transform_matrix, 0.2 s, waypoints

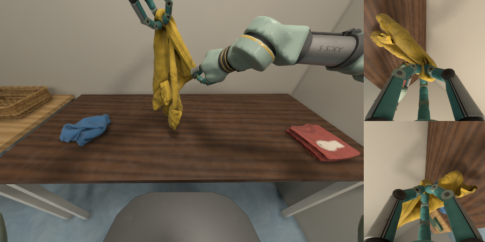R 570 -62 1130, 78 37 -51, -63 43 -65, 1, tips 0 -7 146, 7 5 148, -7 6 146. L 558 63 1289, 66 -28 -70, 73 47 50, 4, tips 0 7 147, 8 -7 146, -10 -8 146. Base. Head 0 40. Camera 111 0 1292, 76 0 -65, 0 -100 0
right matrix: 0.026 -0.628 0.778 0.570 -0.825 0.426 0.372 -0.062 -0.565 -0.651 -0.507 1.130; gripper: 0.001; thumb: 0.000 -0.007 0.146; index: 0.007 0.005 0.148; middle: -0.007 0.006 0.146
left matrix: -0.194 0.729 0.656 0.558 0.837 0.472 -0.278 0.063 -0.512 0.495 -0.702 1.289; gripper: 0.004; thumb: 0.000 0.007 0.147; index: 0.008 -0.007 0.146; middle: -0.010 -0.008 0.146
base: 0.000 0.000 0.000
head: 0.000 0.699

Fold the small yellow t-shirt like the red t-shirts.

right matrix: 0.034 -0.627 0.779 0.570 -0.821 0.426 0.379 -0.058 -0.569 -0.652 -0.500 1.125; gripper: 0.045; thumb: 0.000 0.023 0.123; index: -0.031 -0.018 0.108; middle: 0.027 -0.016 0.111
left matrix: -0.195 0.728 0.657 0.558 0.836 0.474 -0.277 0.062 -0.513 0.495 -0.701 1.290; gripper: 0.042; thumb: 0.000 -0.026 0.122; index: -0.029 0.017 0.110; middle: 0.025 0.015 0.112
